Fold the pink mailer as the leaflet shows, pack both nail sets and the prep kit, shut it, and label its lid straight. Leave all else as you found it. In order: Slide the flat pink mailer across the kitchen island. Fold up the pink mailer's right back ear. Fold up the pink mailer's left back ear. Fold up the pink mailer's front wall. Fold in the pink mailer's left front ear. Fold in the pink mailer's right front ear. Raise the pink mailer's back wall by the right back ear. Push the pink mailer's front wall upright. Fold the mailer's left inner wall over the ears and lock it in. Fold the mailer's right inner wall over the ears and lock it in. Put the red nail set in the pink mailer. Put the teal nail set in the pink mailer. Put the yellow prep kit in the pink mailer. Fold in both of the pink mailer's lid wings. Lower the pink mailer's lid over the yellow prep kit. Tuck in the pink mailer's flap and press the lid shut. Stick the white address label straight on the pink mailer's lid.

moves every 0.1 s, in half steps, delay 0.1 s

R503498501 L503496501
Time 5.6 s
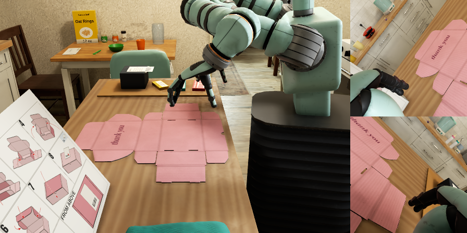C525 R531593533500600500403500525081t513490603i518589604m503590605e544517594 L508572430500600500597500475081t513510603i518411604m503411605e515525491

B497503502
B490510509
B480520517
B471529524
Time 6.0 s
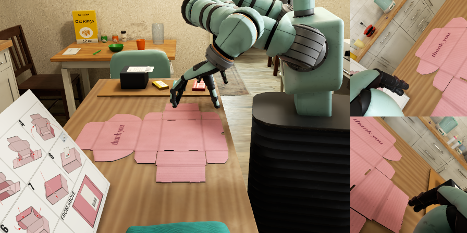C525 R533593530501600499403501523081t513490603i518589604m503590605e545517591 L511572426501600499597499477081t513510603i518411604m503411605e517525487

B464536530
B459541534
B458542535
B459541535
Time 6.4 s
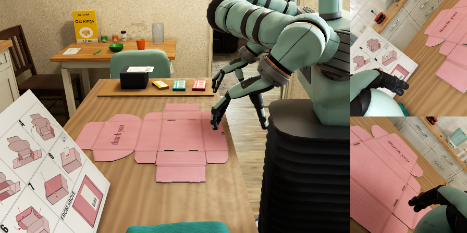C525 R546593500500600500401500514081t513490603i518589604m503590605e550517566 L534572395500600500599500486081t513510603i518411604m503411605e531524460

B462537532
B468531526
B477523520
B487514512
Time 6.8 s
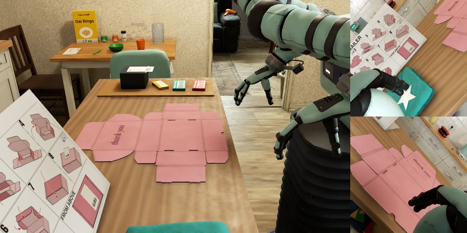C525 R559593475500600501400500505081t513490603i518589604m503590605e558517540 L557572370500600500600500495081t513510603i518411604m503411605e550525434

hold
hold
hold
hold
